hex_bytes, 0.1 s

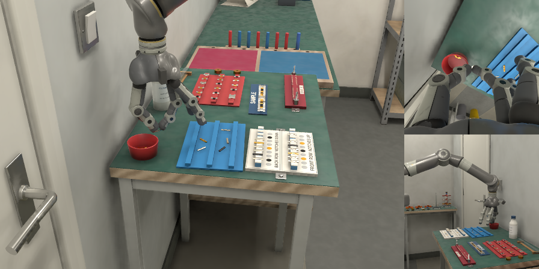R -107 463 893, 0 100 0, 91 -1 41, 0, tips 0 -12 176, 30 100 173, 0 11 178, -30 100 174. Base. Camera 536, 0 49 87, 100 1 0

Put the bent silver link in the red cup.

7CA7767F58017F2884FFF800800800800800800800800800800800800800800800
